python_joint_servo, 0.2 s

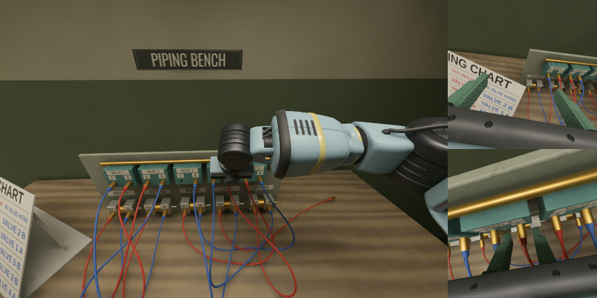R joints 124 17 -97 100 74 -79 83, 541 -17 1081, 50 3 -87, 4 -100 -2, 34. L joints 81 129 -45 124 121 -41 -5, 360 516 1251, 83 -9 -55, -11 -99 0, 110. Torso joints 462. Base. Camera 169 0 1405, 87 0 -49, 0 -100 0
right.servo_j([2.173, 0.300, -1.702, 1.743, 1.290, -1.380, 1.455])
right.gripper.move(0.034)
left.servo_j([1.410, 2.258, -0.790, 2.156, 2.108, -0.709, -0.085])
left.gripper.move(0.110)
torso.move(0.462)
base.move(0.000, 0.000, 0.000)

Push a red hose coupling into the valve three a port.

right.servo_j([2.235, 0.362, -1.681, 1.848, 1.344, -1.434, 1.514])
left.servo_j([1.408, 2.259, -0.788, 2.158, 2.107, -0.709, -0.083])
